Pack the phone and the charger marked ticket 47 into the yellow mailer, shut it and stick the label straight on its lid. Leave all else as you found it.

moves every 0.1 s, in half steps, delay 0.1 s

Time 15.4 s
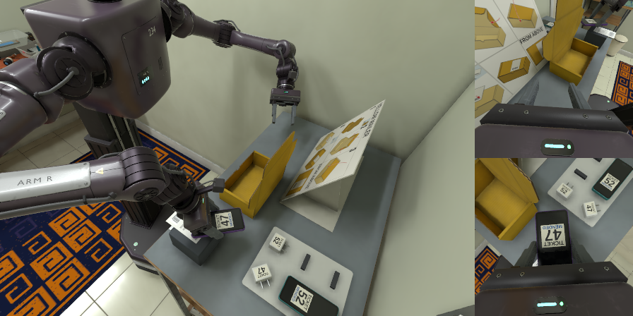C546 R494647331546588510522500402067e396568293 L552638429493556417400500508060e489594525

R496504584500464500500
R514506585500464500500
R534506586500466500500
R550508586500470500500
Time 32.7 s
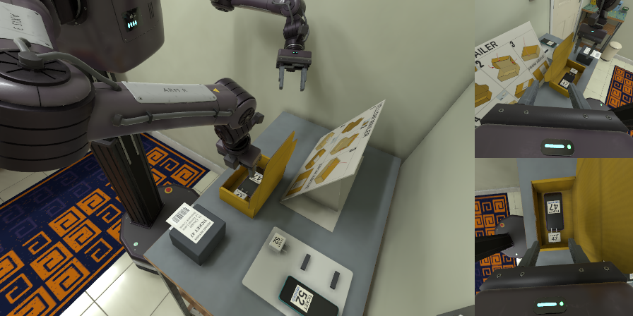C546 R512634367516596524583500444058e451536303 L552601429493556417400500508060e488557526

hold
hold
hold
hold
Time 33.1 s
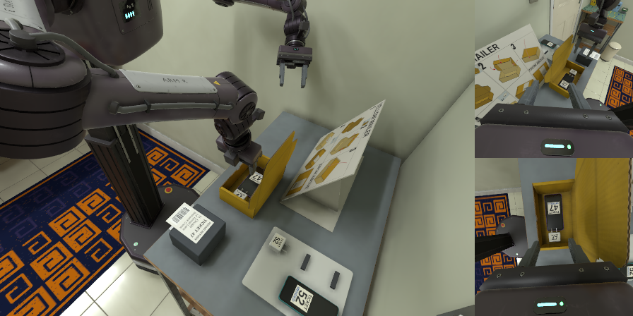C546 R512632367516596524583500444058e452533304 L552599429493556417400500508060e488554526

L496498504
R494494496500502500468 L494500496500500500486
R485478477 L487502473502506500500
R482460453498500500500 L475502445504512498500
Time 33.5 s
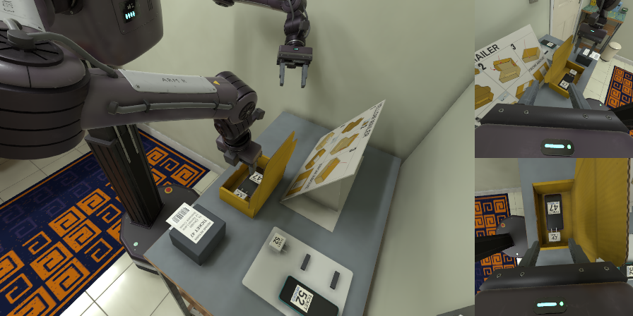C546 R511631366516596524582500443058e451532303 L551598428493556417400500508060e488554526

R489452430 L468502421506516498500
R502456420498500502500 L466504410506518498500
R520478419496500502500 L465506408506518498500
R531502428496500502500 L466506412506520498500
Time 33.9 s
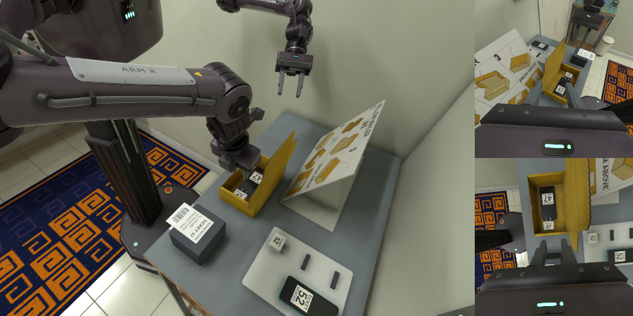C546 R510622352516596523582500443026e441527297 L546599412485559421402501520046e495557516

R526516451 L466504414506520498500e557490405
R515516471498500502500 L464504414508518498500e553482401
R504510490 L464504414508518496500
R498502500 L462504412506520496500e546476386
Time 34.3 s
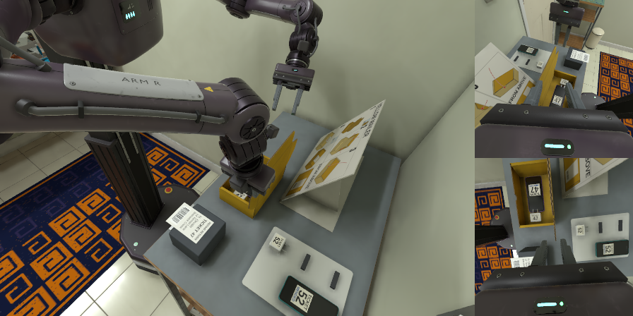C546 R515624339515597522582500443026e441526297 L539600391474564428406501534046e505557501

L462504412506520498500e542466380
L464502414506518498500
L466502418506518498500e522458373
L469504429506516498500e514454379
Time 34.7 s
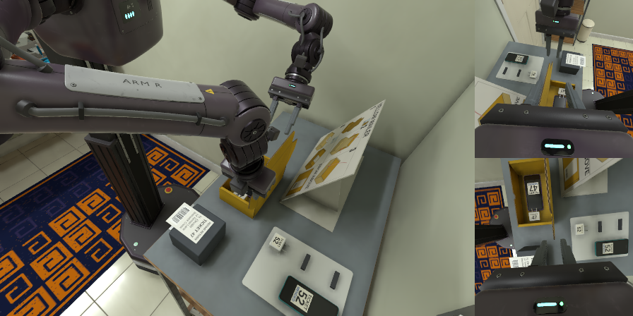C546 R515624338515597521582500443026e441527297 L531601371465568435412501548046e512552481

L478502451504510498500
L483500471502506500500
L488500491500504500500
hold
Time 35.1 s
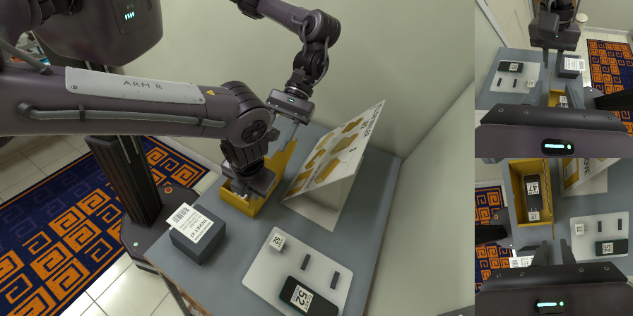C546 R516624338515597521582500443026e441527297 L527602358460571441417499556046e514546466

hold
hold
R500518506 L488514501
R502536510 L484530499
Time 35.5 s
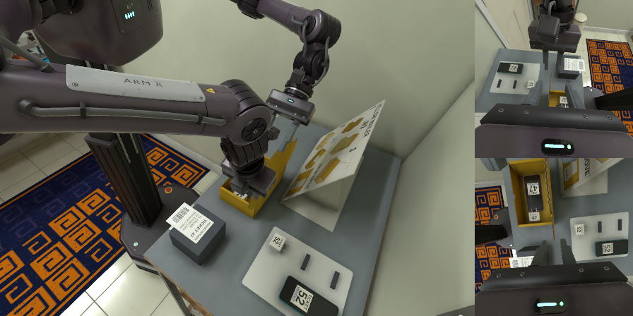C546 R516624339515597521582500443026e441527297 L527602358460571441417500556046e514546466

R503542512 L482536501
R503538512 L484534501
R503532512 L484530501
R500526510 L484524503
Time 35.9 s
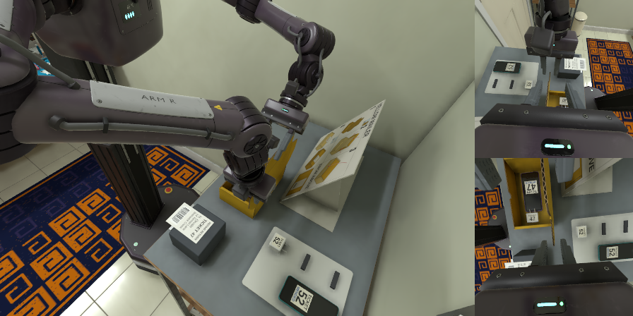C546 R517632340515597521582500443026e444530299 L524609356460571442417500556046e512549465

R498514508 L488514505
R498504504
hold
R496500504500500500474
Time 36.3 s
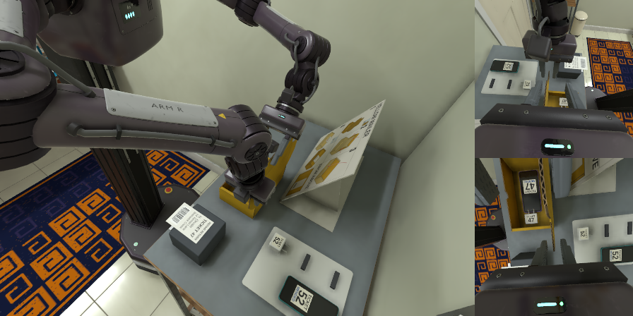C546 R517636341515597521582500443026e446532300 L523612356460571441417500556046e512551464

hold
hold
hold
hold
hold
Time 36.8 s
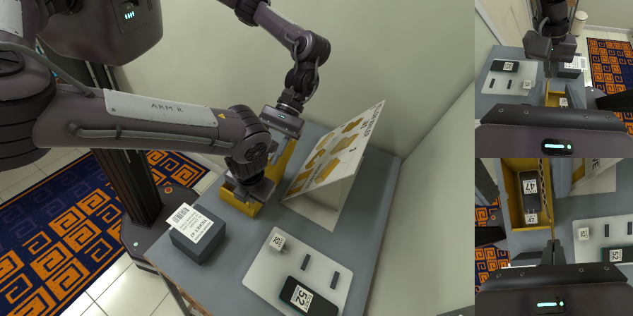C546 R517636341515597521582500443002e446532300 L523612356460571441417500556046e512551464

hold
hold
L477504517
L459510528
L454520532
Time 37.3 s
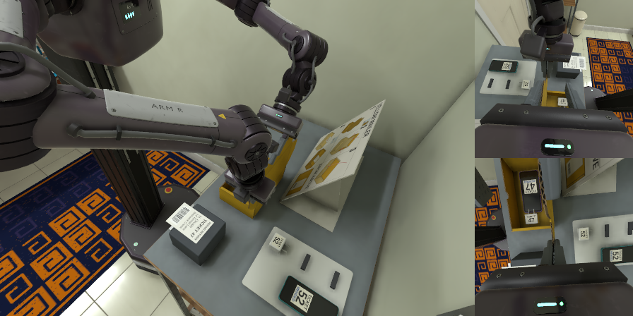C546 R517636341515597522583500444002e446532300 L521613358460571441417500556046e512552466

L455534530
L463550526
L473560519
L487558511
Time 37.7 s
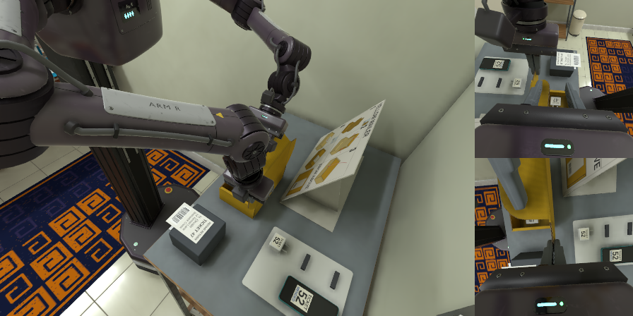C546 R517636342515597521583499444002e446532300 L513619363461570441417501556046e510557474

L496544506
L500502506
L504464510
L513436513
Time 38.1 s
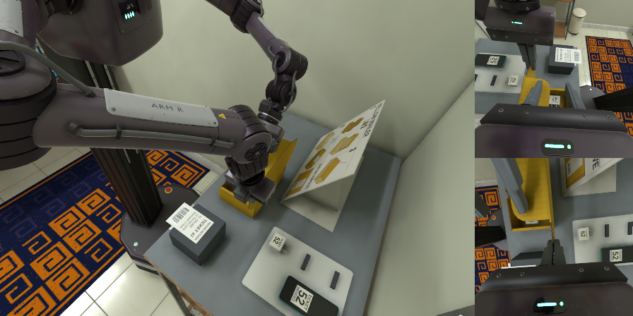C546 R517636341515597522582500443002e446532300 L513623363460570441417500556046e509559474

L523430521504500498500
L538448544510500494500
L550474572516500491500
L556494587519500487500
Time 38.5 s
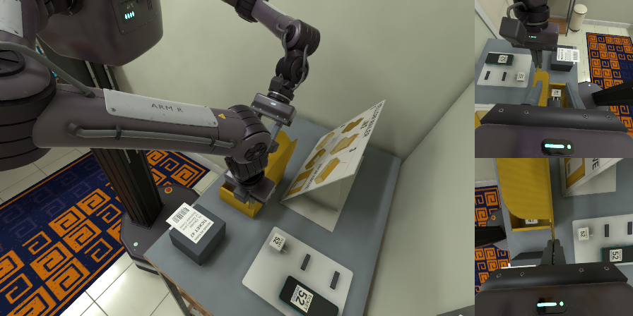C546 R517636341515597521582500443002e446532300 L521611370463575445417500556046e512552477

L561506593521500485500e516446495
L565514591521500485500e519438485
L568520587523500485500e519434471
L576530574525500485500e515450443
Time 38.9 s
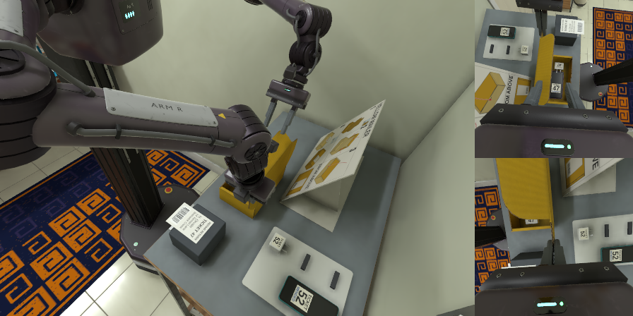C546 R517636341515597521582500443002e446532300 L535612389472586458417500556046e515541484

L581538560525500483500e512462421
L578552544525500485500e507474394
L571558529521500487500
L539562510513500489500
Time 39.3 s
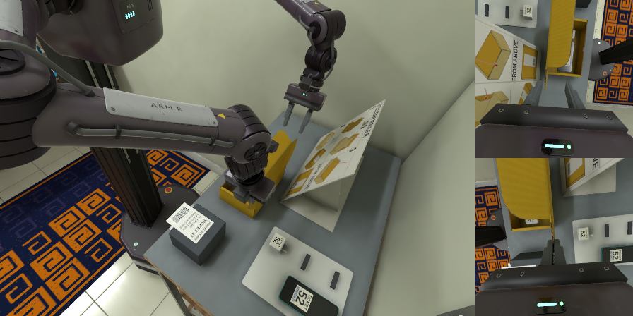C546 R517636341515597521582500443002e446532300 L554622400482595475417499556046e517531477

L502564500
L484556499
L482540499500500500500
L484522501
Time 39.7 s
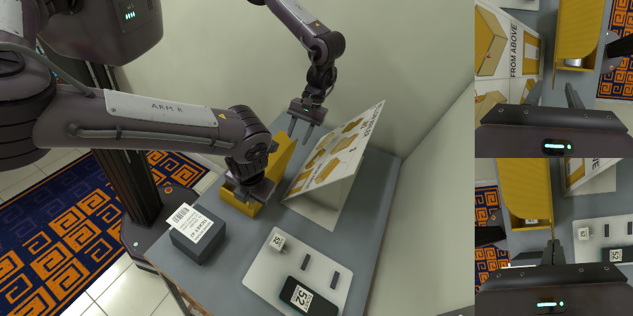C546 R517635341515597521582500443002e446532300 L557634399485597479417500556046e516536467

hold
hold
L490502508500500500460
L490502508500500500460
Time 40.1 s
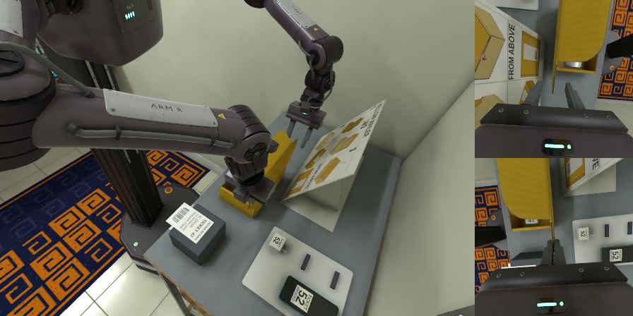C546 R517636341515597521582500443002e446532300 L557635399485597479417500556046e516537465

L490502508500500500460
hold
hold
L490502508500500502469
